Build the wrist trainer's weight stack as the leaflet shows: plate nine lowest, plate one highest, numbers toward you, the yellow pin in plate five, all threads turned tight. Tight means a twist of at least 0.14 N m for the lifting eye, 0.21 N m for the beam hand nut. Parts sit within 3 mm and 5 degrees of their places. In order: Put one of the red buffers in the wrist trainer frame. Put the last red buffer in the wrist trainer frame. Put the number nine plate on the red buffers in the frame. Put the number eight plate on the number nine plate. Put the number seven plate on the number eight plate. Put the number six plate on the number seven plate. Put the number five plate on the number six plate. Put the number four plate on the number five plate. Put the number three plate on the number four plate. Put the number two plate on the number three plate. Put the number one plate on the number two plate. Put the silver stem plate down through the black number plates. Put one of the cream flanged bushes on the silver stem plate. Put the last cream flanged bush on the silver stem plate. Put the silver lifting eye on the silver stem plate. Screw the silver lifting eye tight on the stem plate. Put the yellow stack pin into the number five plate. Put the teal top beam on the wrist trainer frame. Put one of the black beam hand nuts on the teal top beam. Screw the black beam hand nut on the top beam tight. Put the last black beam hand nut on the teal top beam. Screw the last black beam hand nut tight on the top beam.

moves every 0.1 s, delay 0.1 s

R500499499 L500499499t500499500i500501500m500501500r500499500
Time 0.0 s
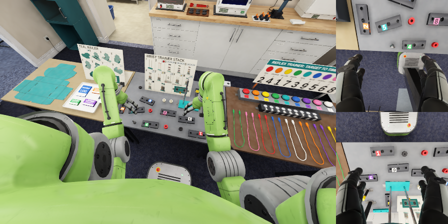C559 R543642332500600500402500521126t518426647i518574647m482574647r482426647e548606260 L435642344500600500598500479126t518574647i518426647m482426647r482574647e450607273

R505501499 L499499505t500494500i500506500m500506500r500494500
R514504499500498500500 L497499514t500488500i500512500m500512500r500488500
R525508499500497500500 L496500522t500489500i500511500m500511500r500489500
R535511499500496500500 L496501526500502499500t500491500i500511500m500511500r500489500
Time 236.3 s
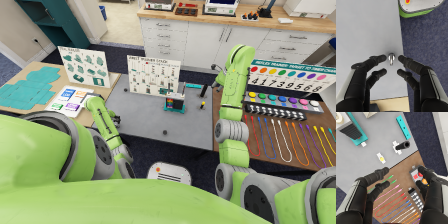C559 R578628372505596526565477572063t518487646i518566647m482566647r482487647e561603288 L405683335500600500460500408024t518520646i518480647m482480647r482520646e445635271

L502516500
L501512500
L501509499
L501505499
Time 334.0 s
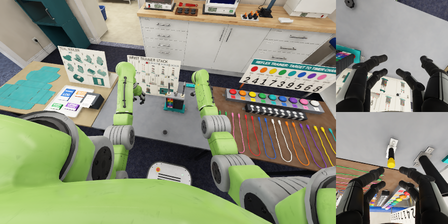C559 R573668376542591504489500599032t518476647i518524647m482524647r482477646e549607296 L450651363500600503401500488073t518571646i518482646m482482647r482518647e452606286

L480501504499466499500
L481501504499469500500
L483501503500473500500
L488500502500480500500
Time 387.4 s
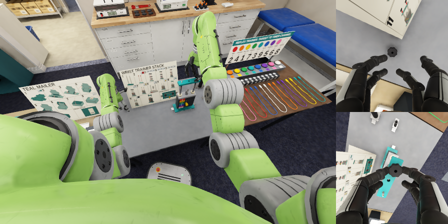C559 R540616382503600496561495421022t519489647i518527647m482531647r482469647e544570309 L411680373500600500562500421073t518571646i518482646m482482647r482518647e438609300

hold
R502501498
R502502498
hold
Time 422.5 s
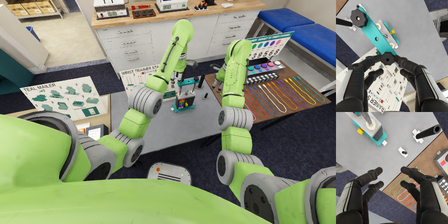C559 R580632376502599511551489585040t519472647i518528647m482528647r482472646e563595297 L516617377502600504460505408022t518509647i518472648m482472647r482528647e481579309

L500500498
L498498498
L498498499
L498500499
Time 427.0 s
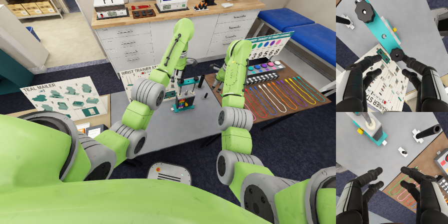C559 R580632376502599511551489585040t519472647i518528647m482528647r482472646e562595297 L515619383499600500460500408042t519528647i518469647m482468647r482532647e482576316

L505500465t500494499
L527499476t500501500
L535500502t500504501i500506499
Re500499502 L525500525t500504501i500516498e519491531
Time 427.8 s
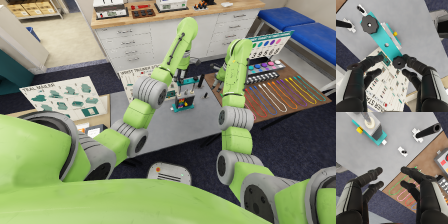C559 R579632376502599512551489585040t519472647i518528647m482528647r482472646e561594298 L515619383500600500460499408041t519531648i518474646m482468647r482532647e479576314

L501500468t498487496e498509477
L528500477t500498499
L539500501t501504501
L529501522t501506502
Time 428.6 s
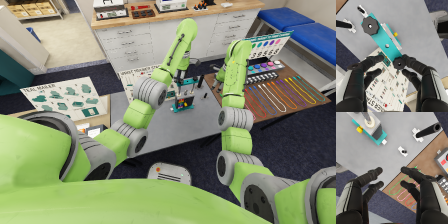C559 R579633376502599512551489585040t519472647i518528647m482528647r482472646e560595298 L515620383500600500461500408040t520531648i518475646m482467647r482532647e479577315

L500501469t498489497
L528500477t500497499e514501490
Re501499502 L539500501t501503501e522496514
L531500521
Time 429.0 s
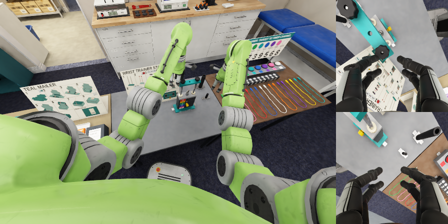C560 R580632376503599511551489585040t519472647i518528647m482528647r482472646e565594296 L517620374501600501462501408041t517518645i518461647m482468647r482532647e483578307

L500498528t501503501i500508499
L471499520
L460500495t499499500
L466501475t496487497
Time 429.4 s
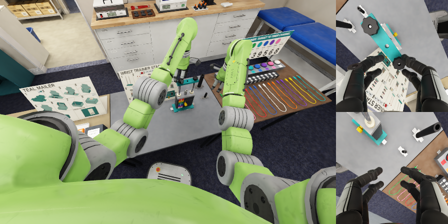C559 R579632376502599512551489585040t519472647i518528647m482528647r482472646e560594298 L518619382500600499460499408040t521531648i518475646m482468647r482532647e482575316

L499501469t497489497
L529499478t500498500
L540500501t501503501
L532500520
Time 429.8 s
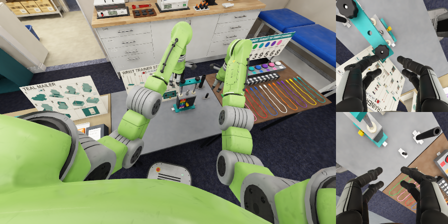C560 R580632376503599511551489585040t519472647i518528647m482528647r482472646e565594296 L520619373501600501461501408040t517519646i518463647m482468647r482532647e486577308

L499498528i500508498
L470499520t500501500i500503499
Re500498502 L460500495e481515493
L467501476t497487497
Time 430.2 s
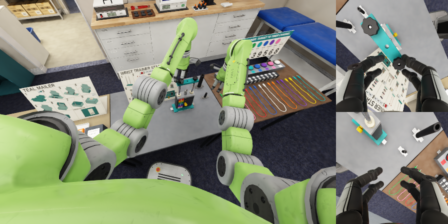C559 R579632376502599512551489585040t519472647i518528647m482528647r482472646e560594298 L518619382500600499460499408039t520531648i518476645m482467647r482532647e481574316

L499502469t498489497
L528499477t500498500
L540500500t501503501
L533500521t501505501
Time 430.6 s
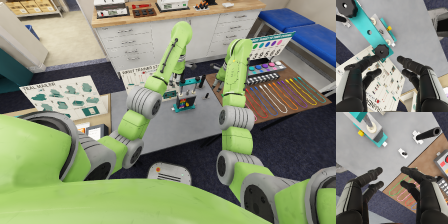C560 R580631376503599511551489585040t519472647i518528647m482528647r482472646e565593296 L517619374501600501462501408040t517518645i518462647m482467647r482532647e483578306

L500498528
L471499520
Re500498502 L460500495e481512492
L467501475t497486498i500501500e483516476
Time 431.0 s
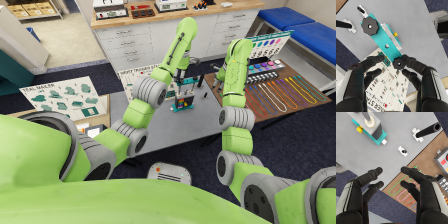C559 R579632376502599512551489585040t519472647i518528647m482528647r482472646e560593297 L518619382500600499460499408040t520532648i518476645m482467647r482532647e481575316

L499501469t498488498e498510477
L528499478t500497500
L540500501t501503501
L533500520t501505501
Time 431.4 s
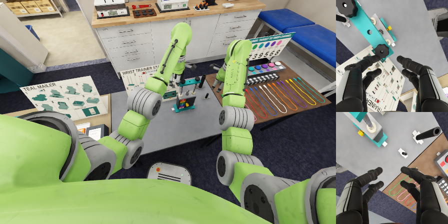C560 R581632376503599511551489585040t519472647i518528647m482528647r482472646e565593295 L520620373501600501461501408039t518518646i518463647m482467647r482532647e486578308

L500498527
L472499521t500502500
L465500504
L472500492t497487497
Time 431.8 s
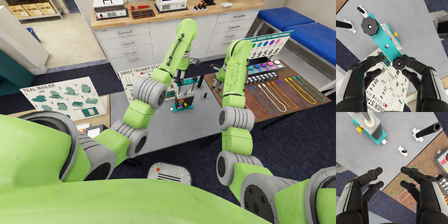C559 R579632376502599512551489585040t519472647i518528647m482528647r482472646e560593298 L516620383500600500460500408040t520533648i518476645m482467647r482532647e479577316

L493501488t497481495
L509500489t499495499
L514499492t501503501
L510499494t502508502
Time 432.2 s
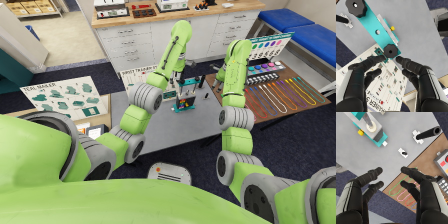C559 R580632376503599511551489585040t519472647i518528647m482528647r482472646e564593296 L516620379501600500460501408022t517515644i518476645m482467647r482532647e483578311

Lt502508502
L500499498t501504501
Lt500501500
Lt499499500
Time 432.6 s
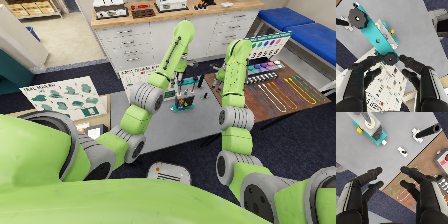C559 R580632376502599511551489585040t519472647i518528647m482528647r482472646e562593297 L517620378500600500460500408032t519524647i518476645m482467647r482532647e482577311

hold
Lt500499500
Lt500497500i500497501m500503500r500497500
L499498500t500494500m500509500r500491500
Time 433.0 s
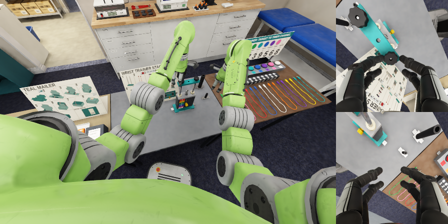C559 R580632376502599511551489585040t519472647i518528647m482528647r482472646e563593297 L517620378500600500460500408031t518523647i518476645m482467647r482532647e482577311

L499498501t500494500i500498501m500512500r500488500
L499498501t500494500m500512500r500488500
L499499500t500499500m500512500r500488500
Lt500491497i500511498m500508497r500492497
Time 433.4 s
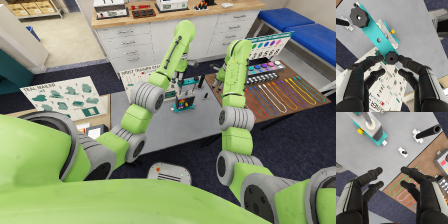C559 R580632376502599511551489585040t519472647i518528647m482528647r482472646e563593297 L518620379500600500460500408030t518519648i518473646m482478647r482522647e482577312

Lt500481491i500526491m500519490r500481490
Lt500471485i500537482m500530482r500471482
Lt500469483i500537480m500527483r500473483
Lt500467482i500538479m500523486r500477486
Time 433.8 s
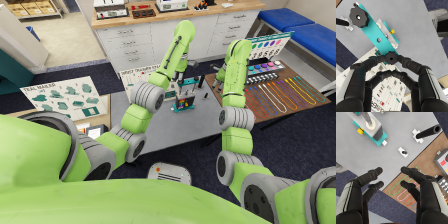C559 R580632376502599511551489585040t519472647i518528647m482528647r482472646e563593297 L517620379500600500460500408021t518517647i518480645m482495640r482505640e482577312

hold
L500499500500502500500
L501499502500516500500
L502499504500531500500
L504499505500540500500
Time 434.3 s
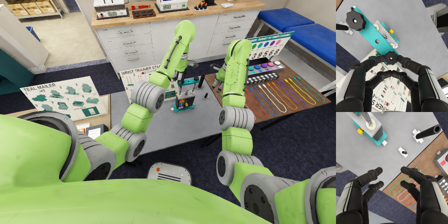C559 R580632376502599511551489585040t519472647i518528647m482528647r482472646e563593297 L518620379500600500447500415021t518516646i518480645m482495640r482505640e483577313

L505499504501542499500
L505499503501543499500
L506499502500543499500
L507499501500542500500e505499506
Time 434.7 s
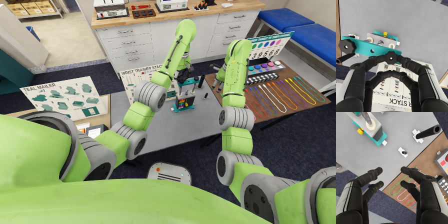C559 R580632376502599511551489585040t519472647i518528647m482528647r482472646e563593297 L520620381500600500409500460021t519516646i518479645m482495640r482505640e484579315

L507499500500542500500e505497504
L507499499501542500500e504497502
L507499497501542499500
Re501505503 L507499496500542499500e504499500
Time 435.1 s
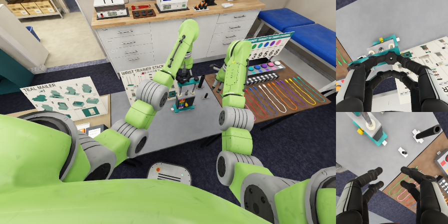C559 R580633376502599511551489585040t519472647i518528647m482528647r482472646e563594296 L522621381500600500403500526021t518516646i518479645m482495640r482505640e486580316

L507499495500542500500e504498500
L506499494500542500500e504498499
L505499493500542500500e503499498
L504499492500542500500
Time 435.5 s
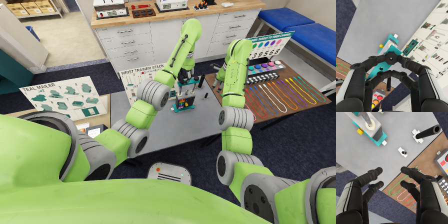C559 R580632376502599511551489585040t519472647i518528647m482528647r482472646e563594297 L524620380500600500429500571021t518516646i518479645m482495640r482505640e487578315

L504499491500542500500
L502499491500542499500e501503499
Re500499502 L501499490500542499500e500499497
L500499490500542500500e500500498
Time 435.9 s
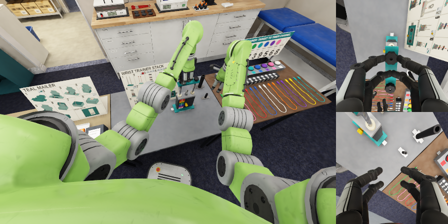C559 R580633376502599511551489585040t519472647i518528647m482528647r482472646e562595296 L526621377500600500489500599021t518516647i518480645m482495640r482505640e487581313

L499499490500542501500e500501498
L498499490500542500500
L496499491499542500500
L495499491499541500500
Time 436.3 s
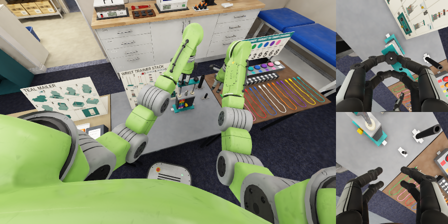C559 R579633376502599511551489585040t519472647i518528647m482528647r482472646e562595296 L526621375500600500541500591021t519516647i518480645m482495640r482505640e487582312

L494499492500541500500
L493499493500542500500
L493499493500539501500
L494499495500525501500
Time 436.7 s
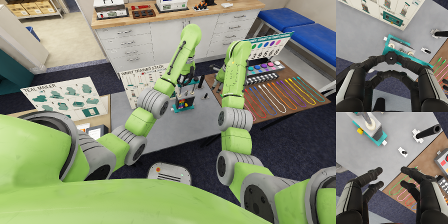C559 R579633376502599511551489585040t519472647i518528647m482528647r482472646e562595296 L524621373500600500585500553021t519516647i518480645m482495640r482505640e486585311

L496499497500510500500
hold
hold
L498499498500500500500
hold
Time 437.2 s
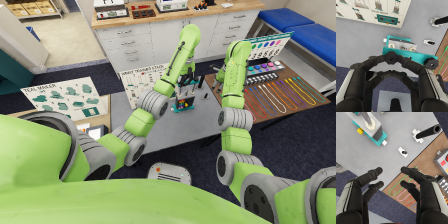C559 R579633376502599511551489585040t519472647i518528647m482528647r482472646e562595297 L524621373500600500592500538021t519516646i518479645m482495640r482505640e486586311

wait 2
Lt500472486i500534483m500520489r500480489
Lt500488496i500515495m500509496r500491496
Lt500501500i500500501m500499500r500501500
Lt500501500i500499500m500498500r500502500
Lt500501499i500499499m500498499r500502499
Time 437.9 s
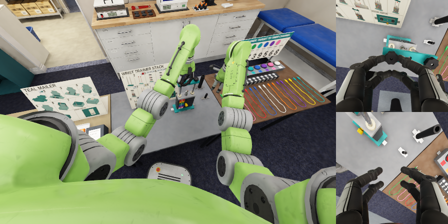C559 R580633376502599511551489585040t519472647i518528647m482528647r482472646e562595297 L524621373500600500592500538024t519519647i518478646m482493641r482507641e486586311

Lt500501499i500498499m500498499r500502499
Lt500503499i500495500m500495500r500505500
Lt500508500i500491501m500487504r500513504
Li500494501m500485505r500515505
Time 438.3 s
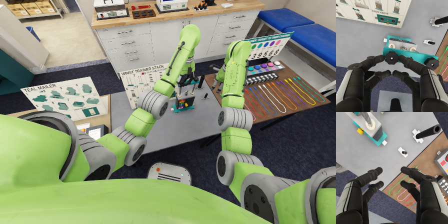C559 R580633376502599511551489585040t519472647i518528647m482528647r482472646e562595297 L524621373500600500592500538031t519522646i518475645m482489641r482511641e486586311

Lt500504500i500497501m500488504r500512504
Li500501501m500492503r500507503
Li500503501r500504502
L500499499500498500500
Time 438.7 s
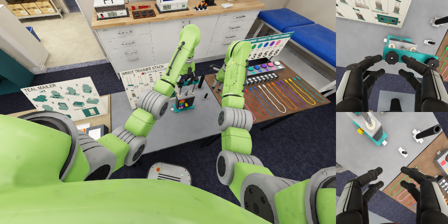C559 R580633376502599511551489585040t519472647i518528647m482528647r482472646e563595297 L524621373500600500592500538040t519527646i518471647m482475646r482525646e486586311

L501499500500482500500
L503499502500462500500m500499500r500501500
L504499504500449500500
L503499505500446500500
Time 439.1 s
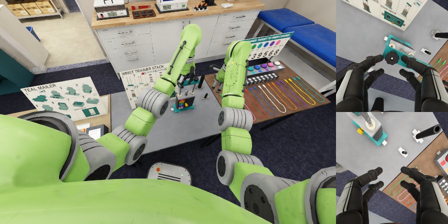C559 R580633376502599511551489585040t519472647i518528647m482528647r482472646e563595297 L525621374500600500573500568038t519527646i518473647m482474647r482526647e487585311

L502499506500446500500
L501499506500446500500
L500498507501445500500
L498499507501445500500e501491505
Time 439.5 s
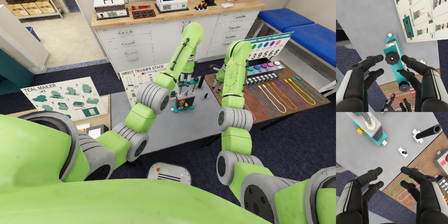C559 R580633376502599511551489585040t519472647i518528647m482528647r482472646e563595297 L526621377500600500495500600038t519527646i518473647m482473647r482527647e487577313

L496499506500445500500e500497506
L495499506500446500500e500500507
L493499505500446500500e499499505
L492499504500445500500e497499504
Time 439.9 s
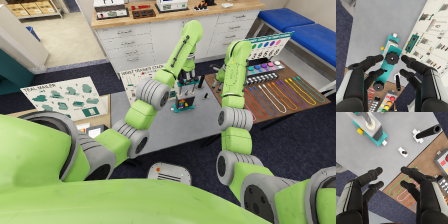C559 R580633376502599511551489585040t519472647i518528647m482528647r482472646e563595297 L525620380500600500433500574038t519527646i518473647m482473647r482527647e487576314

L491499502500445500500e497501503
L491500501500445500500e497502502
L491499499500445500500e496502500
L491499498500446500500e496502499
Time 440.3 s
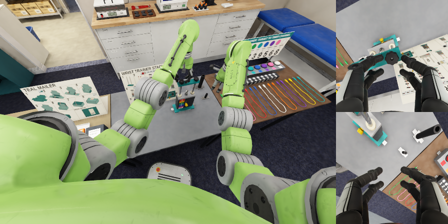C559 R580633376502599511551489585040t519472647i518528647m482528647r482472646e563595297 L522621381500600500400500505038t519527646i518473647m482473647r482527647e486576315

L491499496500446500500e496502497
L491500495500445500500e496502497
L493499493500445500500e496503497
L494499492500447500500e497504497
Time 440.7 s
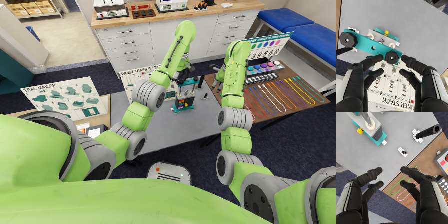C559 R580633376502599511551489585040t519472647i518528647m482528647r482472646e563595297 L518621380500600500432500426038t519527646i518473647m482473647r482527647e483578313

L496499494500463500500e498503498
L498499497500483500500e500501501
hold
hold
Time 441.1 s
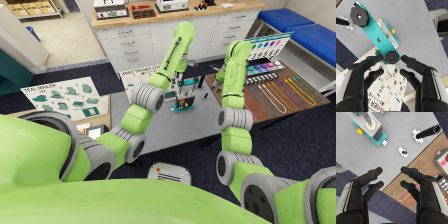C559 R580633376502599511551489585040t519472647i518528647m482528647r482472646e563595297 L517621379500600500461500408038t519527646i518473647m482473647r482527647e483578312

L500499498t500499500i500503500m500502500r500498500
L501499498t500493500i500508500m500507500r500493500
Lt500488500i500513500m500512500r500488500
Lt500488500i500508500m500512500r500488500
L499500499t500501500i500501499m500505500r500494500
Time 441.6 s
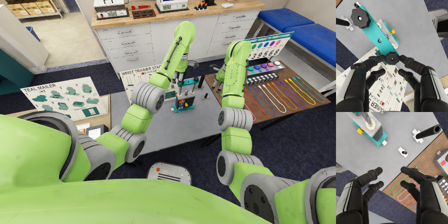C559 R580633376502599511551489585040t519472647i518528647m482528647r482472646e563595297 L518620379500600500460500408024t519520647i518480648m482481647r482519647e483578312

L499501499t500494497i500511496m500506497r500493497
Lt500483492i500527488m500520490r500480490
Lt500472487i500539479m500532481r500468481
Lt500469484i500543474m500531480r500470480
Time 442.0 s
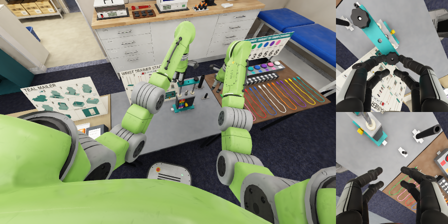C559 R580633376502599511551489585040t519472647i518528647m482528647r482472646e563595297 L518621379500600500460500408022t519520646i518481647m482491643r482508643e483578312

Lt500469484
L499499499500502500500m500527482r500473482
L500499501500516500500
L502499503500532500500
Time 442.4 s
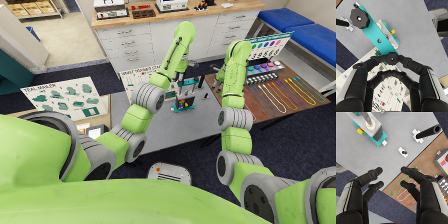C559 R580633376502599511551489585040t519472647i518528647m482528647r482472646e563595297 L518621379500600500457500410021t519519646i518482647m482495642r482505642e483578312

L503499503500541500500
L504499503500542500500
L505499502500542500500
L505499502500542499500e504500506
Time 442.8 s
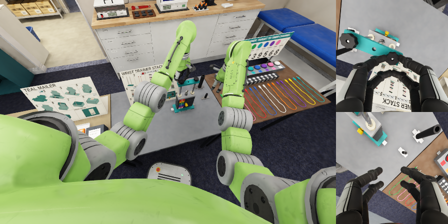C559 R580633376502599511551489585040t519472647i518528647m482528647r482472646e563595297 L520621381500600500416500447021t519519646i518482647m482495642r482505642e484580315

L505499501500542499500e503498504
L506499500501541500500e504497503
L506499499501541500500e504499503
L506499498500542500500e504499503
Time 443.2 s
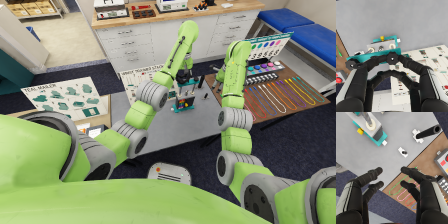C559 R580633376502599511551489585040t519472647i518528647m482528647r482472646e563596297 L522621381500600500400500503021t519519646i518482647m482495642r482505642e486580316

L506499497500542500500e504498502
L506499497500542500500e504498501
L505499496500542499500e503500500
L505499495500542499500e503501500
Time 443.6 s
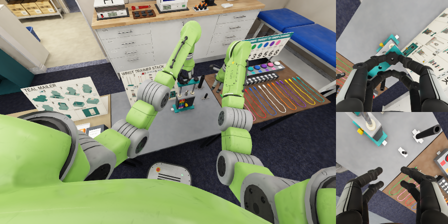C559 R580633376502599511551489585040t519472647i518528647m482528647r482472646e563595297 L525621381500600500419500559021t520519646i518482647m482495642r482505642e487579316

L504499494500542500500e502501498
L504499493500542500500e502501498
L503499493500542500500e501502497
L502499493500542500500e500502498
